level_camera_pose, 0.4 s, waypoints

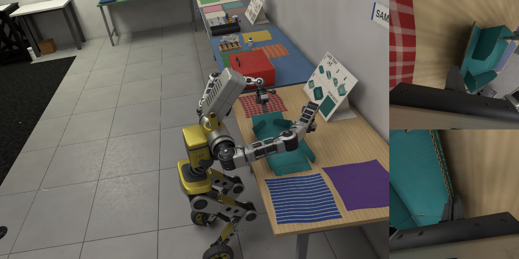R 428 1170 1363, -26 96 -3, 96 26 11, 2. L 286 1152 1622, 7 79 -61, 9 -61 -78, 0. Base. Camera 2006, -9 59 80, 99 15 0
R607793591474596497596526511002 L571788656507579439509439422000 B500500500

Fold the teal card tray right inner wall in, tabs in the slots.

R607793591474596498596526511000 L573779645507579439509438422000
